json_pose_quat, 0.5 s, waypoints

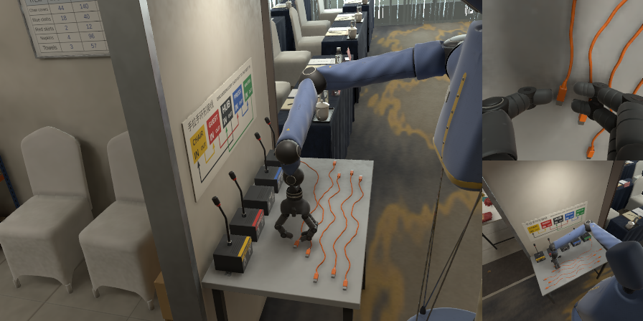R 681 96 25, -1 8 -100, -100 4 1, 28, tips 0 -26 158, 15 25 160, -15 25 160. Base. Camera 531 1491 1085, 21 -87 -45, -98 -18 -10
{"arm": {"position": [0.681, 0.096, 0.025], "rotation": [0.025, -0.691, 0.722, 0.031], "gripper": 0.028, "thumb": [0.000, -0.026, 0.158], "index": [0.015, 0.025, 0.160], "middle": [-0.015, 0.025, 0.160]}, "base": [0.000, 0.000, 0.000]}

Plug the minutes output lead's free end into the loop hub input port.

{"arm": {"position": [0.681, 0.097, 0.006], "rotation": [0.027, -0.691, 0.722, 0.031]}}
